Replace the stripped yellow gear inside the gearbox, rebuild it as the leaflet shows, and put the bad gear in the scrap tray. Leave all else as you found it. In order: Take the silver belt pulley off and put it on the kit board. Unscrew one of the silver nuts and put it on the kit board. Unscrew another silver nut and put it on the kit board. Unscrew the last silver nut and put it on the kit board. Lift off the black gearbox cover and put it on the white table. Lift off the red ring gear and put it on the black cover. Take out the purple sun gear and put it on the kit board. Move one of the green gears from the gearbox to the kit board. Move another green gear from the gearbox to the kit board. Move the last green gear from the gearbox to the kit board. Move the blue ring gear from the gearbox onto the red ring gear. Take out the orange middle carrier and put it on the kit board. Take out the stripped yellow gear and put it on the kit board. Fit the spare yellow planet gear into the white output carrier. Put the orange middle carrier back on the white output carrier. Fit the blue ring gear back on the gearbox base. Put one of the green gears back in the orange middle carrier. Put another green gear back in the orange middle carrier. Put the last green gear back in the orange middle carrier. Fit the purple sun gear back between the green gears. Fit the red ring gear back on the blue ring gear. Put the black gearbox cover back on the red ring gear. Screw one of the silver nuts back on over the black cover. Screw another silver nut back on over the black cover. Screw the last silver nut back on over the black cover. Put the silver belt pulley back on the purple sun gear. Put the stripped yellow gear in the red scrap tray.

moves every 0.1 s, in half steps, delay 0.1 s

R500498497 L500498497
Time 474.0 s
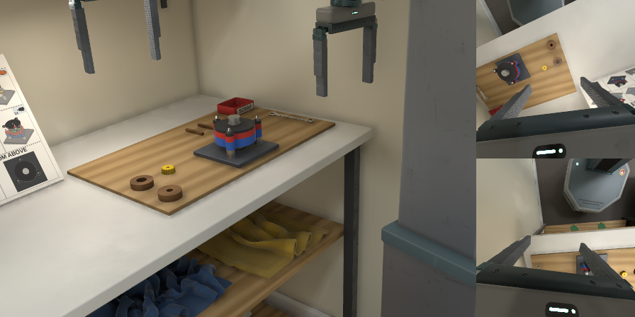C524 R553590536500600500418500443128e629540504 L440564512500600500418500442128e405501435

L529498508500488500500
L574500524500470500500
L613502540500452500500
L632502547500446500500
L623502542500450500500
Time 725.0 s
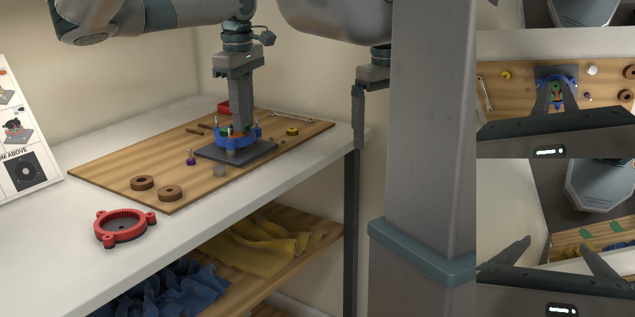C524 R574621535500600500410500456128e645571491 L496609535500600500443500418025e434532478

L499512499
L499510499
hold
hold
L500500497500500500515
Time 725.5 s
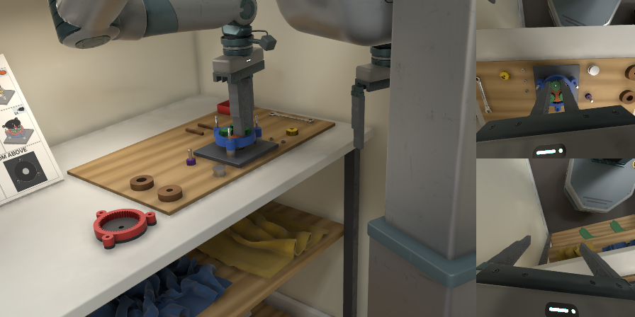C524 R574621535500600500410500456128e645571491 L496611536500600500443500418025e435533477

L500500497500500500512
hold
hold
L497492497
L497458497
L494426497
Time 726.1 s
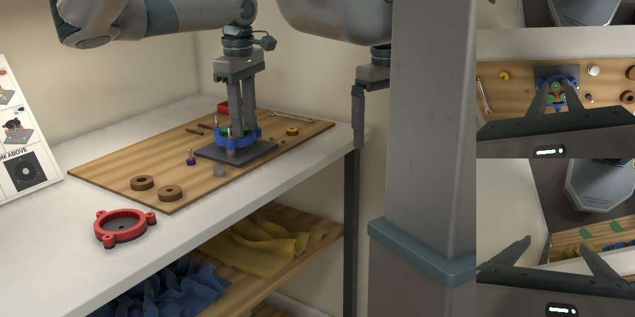C524 R574621535500600500410500456128e645571491 L496611536500600500443500418037e435533477

L478426491500502500500e469458501
L453454481500506500483
L415482469500510500500
L388500461500512500500
L380526458500512500500
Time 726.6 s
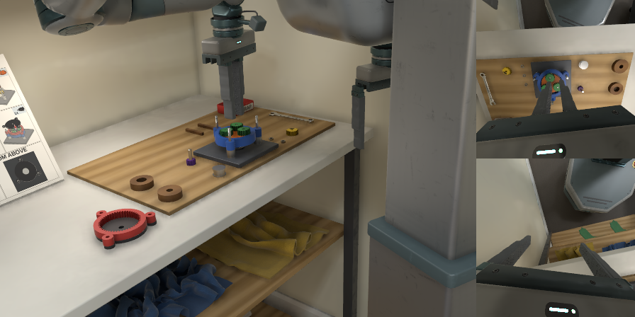C524 R574621535500600500410500456128e645571491 L490600533500600500440500420020e427527475

L391554461500512500500
L414564468500510500500
L435554476500508500500e469512460
L461534484
hold
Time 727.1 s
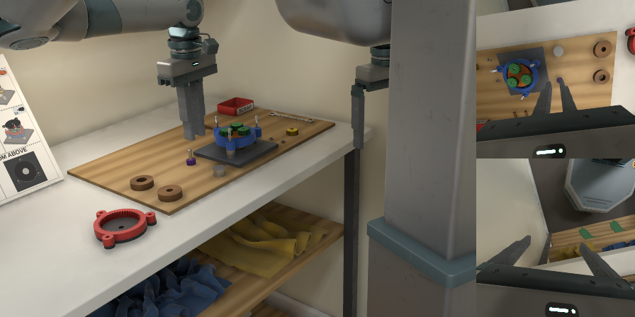C524 R574621535500600500410500456128e645571491 L468609526500600500434500425020e414529462

hold
hold
hold
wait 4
L500516497
L500532497
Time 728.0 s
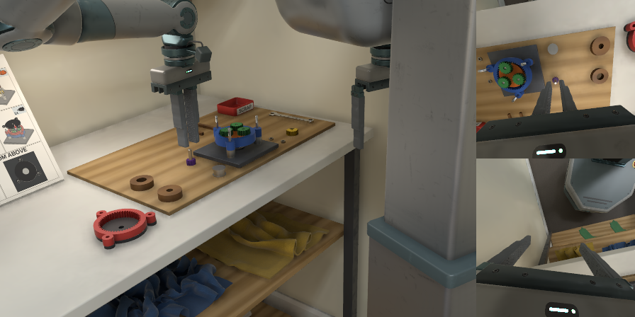C524 R574621535500600500410500456128e645571491 L466612526500600500434500425020e413529461

L500542497
L500538497
L500524497
hold
hold
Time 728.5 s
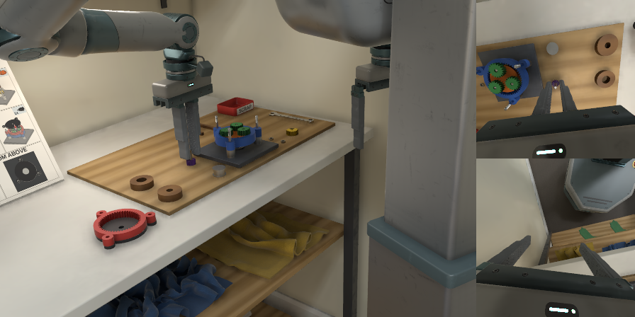C524 R574621535500600500410500456128e645571491 L466619525500600500434500425020e415533460

hold
L499498499500500500480
hold
hold
hold
hold
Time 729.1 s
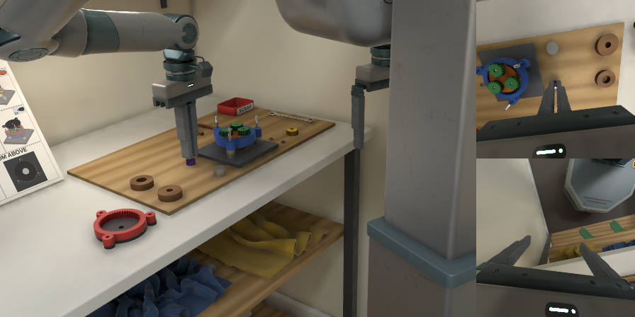C524 R574621535500600500410500456128e645571491 L466619526500600500434500425006e415533460

hold
L500468497
L503440500
L513424505
L529432514500496500500e509468530
L557438527500492500500
L582438542500490500500
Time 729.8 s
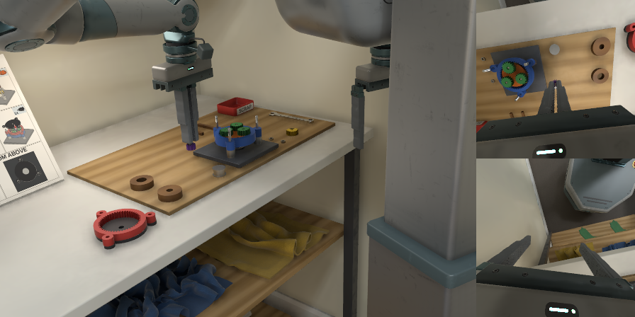C524 R574621535500600500410500456128e645571491 L468609526500600500434500425006e414529462

L604452551500488500500
L607472554500488500500
L590498545500488500500
L564512531e561510539
L536514516e535508520
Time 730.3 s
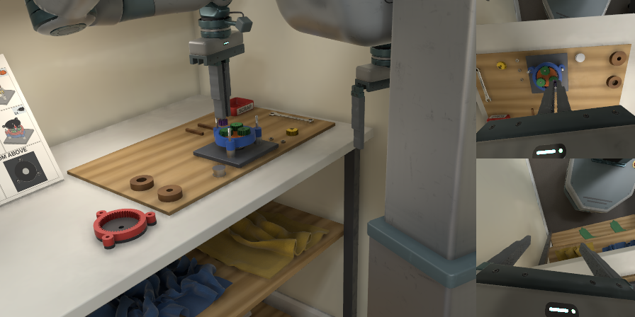C524 R574621535500600500410500456128e645571491 L487601537500600499441500420006e428527476

L515506505501498499500e514500509
hold
hold
hold
hold
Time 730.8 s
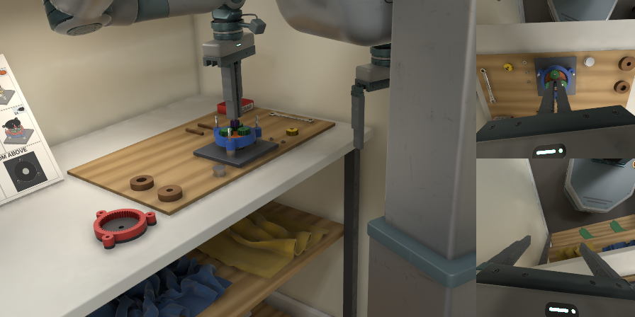C524 R574621535500600500410500456128e645571491 L492603539500600500442500418006e432527478

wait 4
L499500499
L499504499
L497508497500498500500
L499510496
L499510496
L500510497
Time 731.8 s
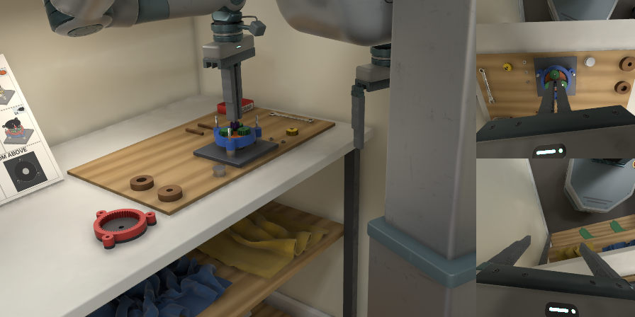C524 R574621535500600500410500456128e645571491 L491604539500600500443500418006e432528478

L500512497
L500512497
L499512499
hold
hold
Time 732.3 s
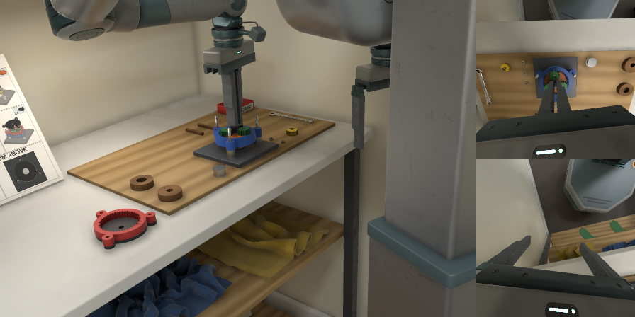C524 R574621535500600500410500456128e645571491 L491607539500600500443500418006e433530478

L500498497
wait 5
L497498497
L496496498
hold
hold
hold
